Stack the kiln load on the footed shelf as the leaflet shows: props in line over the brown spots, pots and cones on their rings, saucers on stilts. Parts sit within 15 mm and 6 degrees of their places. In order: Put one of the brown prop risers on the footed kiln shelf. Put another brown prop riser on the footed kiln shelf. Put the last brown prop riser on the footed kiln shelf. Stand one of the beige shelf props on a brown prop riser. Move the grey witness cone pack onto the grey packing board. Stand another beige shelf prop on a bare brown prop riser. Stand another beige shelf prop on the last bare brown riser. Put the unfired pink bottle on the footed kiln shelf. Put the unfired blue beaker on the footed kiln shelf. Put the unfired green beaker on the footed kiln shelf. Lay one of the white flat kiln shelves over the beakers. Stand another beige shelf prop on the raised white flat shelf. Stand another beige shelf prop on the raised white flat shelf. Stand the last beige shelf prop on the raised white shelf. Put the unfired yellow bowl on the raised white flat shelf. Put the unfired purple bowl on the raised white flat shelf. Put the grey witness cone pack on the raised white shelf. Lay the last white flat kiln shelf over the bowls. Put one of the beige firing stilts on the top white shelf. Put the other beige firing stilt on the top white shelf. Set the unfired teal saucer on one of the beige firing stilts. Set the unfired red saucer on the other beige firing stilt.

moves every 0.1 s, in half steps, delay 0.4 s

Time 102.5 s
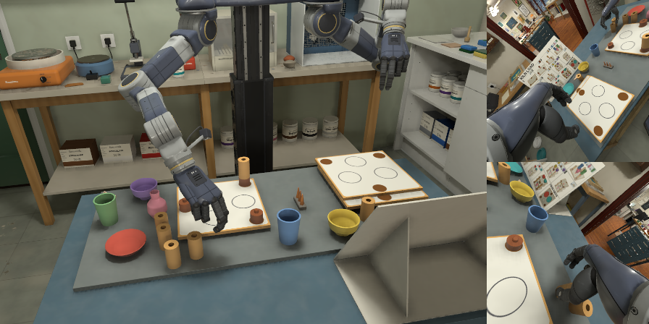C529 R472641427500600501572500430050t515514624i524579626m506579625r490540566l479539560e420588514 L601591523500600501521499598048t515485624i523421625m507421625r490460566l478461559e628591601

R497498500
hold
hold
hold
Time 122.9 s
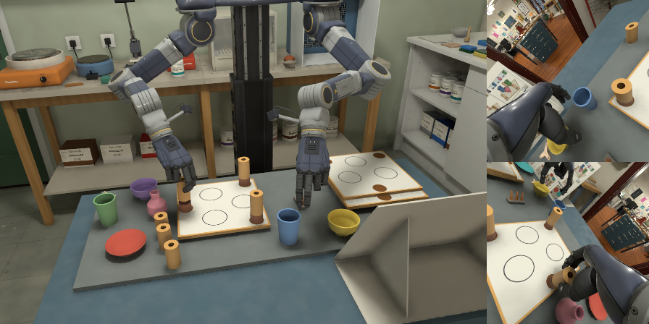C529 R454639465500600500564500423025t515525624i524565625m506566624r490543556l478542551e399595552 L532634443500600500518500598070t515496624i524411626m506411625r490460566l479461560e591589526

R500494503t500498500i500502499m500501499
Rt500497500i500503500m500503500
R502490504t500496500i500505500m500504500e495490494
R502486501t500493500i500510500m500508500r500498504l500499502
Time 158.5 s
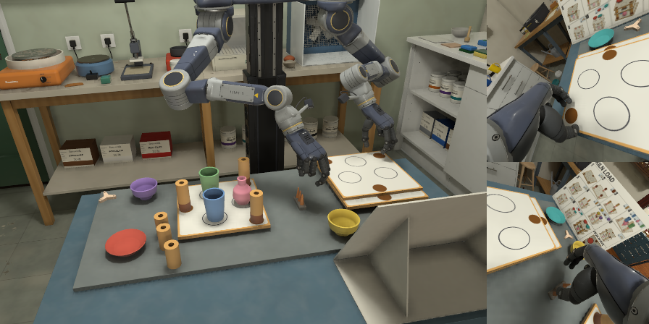C529 R544642473499600501570501428047t515515624i524578625m506578625r490540566l479540559e451588515 L604645526500600500427500568047t515484624i524422625m506422625r490460566l479461560e630607608

R524506491500494497500 L501500506500498500500e501498498
R510502497 Le498502496
R500498500
R499498502498500499500 L497498500
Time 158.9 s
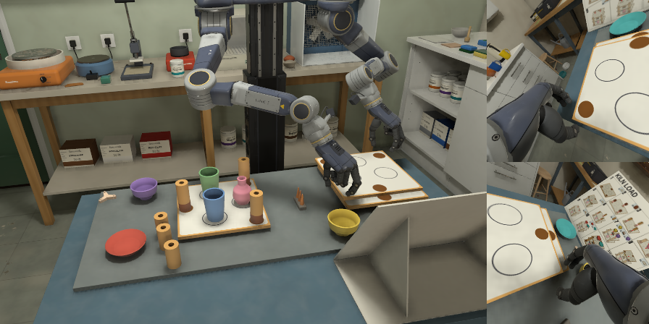C529 R562647468499600501580501440048t515515624i524578625m506578625r490540566l479540559e468587511 L612647532500600500419500559047t515484624i524422625m506421625r490460566l479461560e632603614

hold
R498502503 L499502502
R496510502 L497510500
R494520501 L497518500501500498500
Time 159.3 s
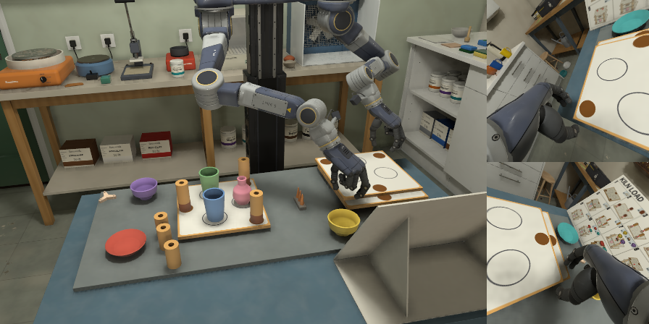C529 R566648466500600501581501442048t515515624i524578625m506578625r490540566l479540559e472587510 L612648532500600500419500558047t515484624i524422625m506421625r490460566l479461560e632603615

R496522502e503502502 L497520500e503498492
R499516502 L496516499e511490488
R504506505 L494508495e512492481
R506502515 L490502490e509498474
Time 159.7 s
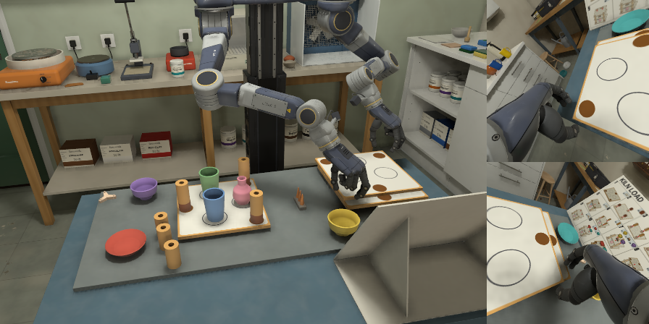C529 R566649466500600500581500442048t515515624i524578625m506578625r490540566l479540559e472588510 L612649532500600500419500558047t515484624i524422625m506421625r490460566l479461560e632603615

R505498524497504500500 L489498482500504500500e506502472
R502498531497510500500 L492498474500508500500
R492498537501516498500t500501500 L502498474499516502500
R484500541503522500500 L511496476497526500500t505496501
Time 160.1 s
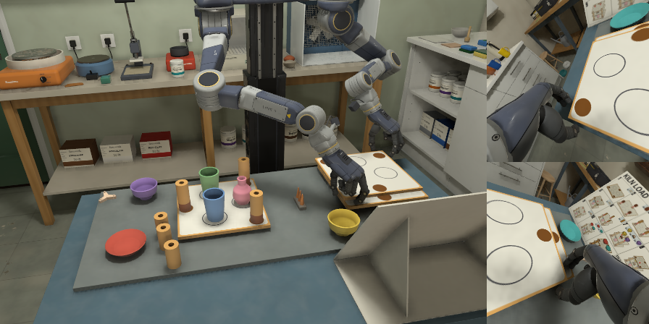C529 R566652467500600500581500442048t515515624i524578625m506578625r490540566l479540559e472588511 L612652531500600500419500558047t515484624i524422625m506421625r490460566l479461560e634602612

R480500543503526500500t501504500i502498500m500498500r500500499 L516496475497530500500t508492501m500501500l500500499
R481500546501528498500t502508499i502496499m500496499r500500498l500500498 L516498475497530500500t509485500i500504500m500504500r500500498l500500498
R481500546501528498500t503512499i502493500m500495499r500500497 L516498472497532500500t509476498i500508499m500507499r500500497l501500497
R482500547501528498500t504509499r500500497l501500497 L514498471499532502500t509470495i500512498m500510497
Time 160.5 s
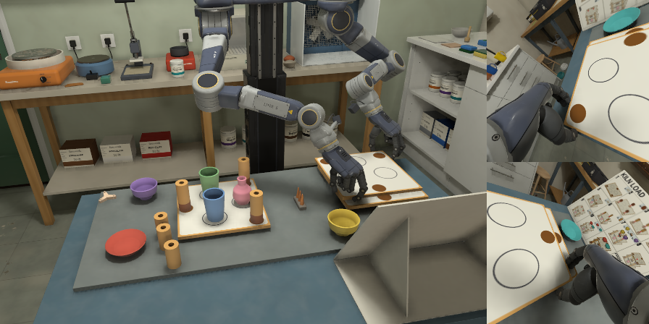C529 R565652471500600499576499436050t514515624i522583625m506578625r490540566l479540559e471590512 L611652527500600501423499563054t508490623i523421625m506421625r490460566l479461560e635601608

R485500546501528498500t504506500i502492500r500500497 L510498470499532502500t509473496m500506498r500500497l501499497
R487500548501526498500t503504500i502493500m501500500r500500497l501501498e500518513 L508498469496532502500t509481498i500512499m500501500r500500497
R490500550501526498500t503503500m500501500r500500497l500500498e504516511 L504498468496532502500t509489499i500510499m500496501l500500498
R490500550501528498500t503502500i502494500r500500497l500500498e510518513 L501498468499532502500t509493500i500508500m500495502r500500497l500500498e516472482
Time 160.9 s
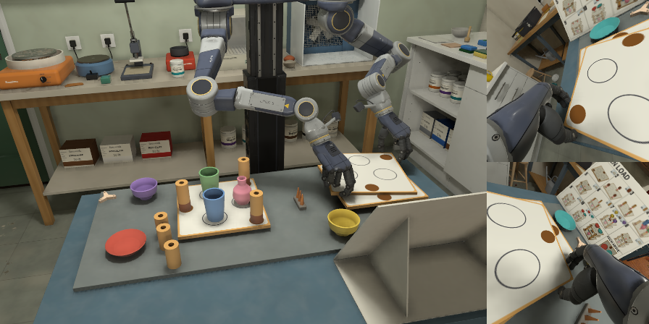C529 R560652478499600499560499420046t513518624i522585625m506575625r490540564l478540558e466595515 L616652522501600501439500579052t508489624i523420626m506425625r490460564l479461558e640593610

R492500551503528500500t503501500m500501500r500501498l500501498 L500498467499532502500t509495500i501507499m500495501l500500498e517470478
R493500550503526500500l500501499 L500498467498532503500t508495501i501505500m500496501l500499498
R487500540501520498500 L505498474498526503500r499499499
R481500528501514498500t504502500 L510498483496518502500t508490500i501504500r499498500l500499500
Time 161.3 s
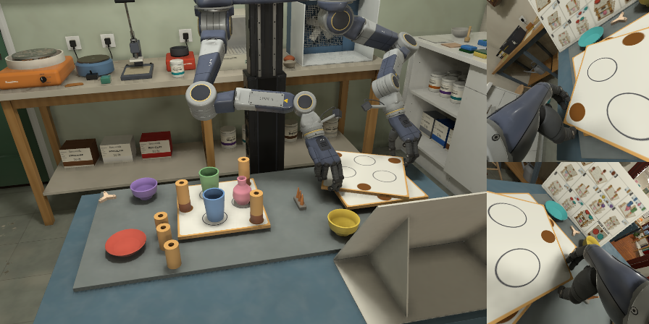C529 R555652486500600498540499408046t513518624i522585625m507575625r490540561l479540555e465599518 L621652516501600501458499591046t508485624i523418625m506430623r491460561l479460555e645585608

R478500516 L515498494497510500500t507485499i500506500m500502500r500498499l500499500
R480500507500502500500t501503500i500493500m500499500r499501500 L514498501t503487498i500505499l500499499
R486500502t499503500i500496500 L509498502t501491499i500505499m500503499r500499498
Rt498496500i500497500m500503501r500498504l501497504 Lt500496500i500503500m500502500
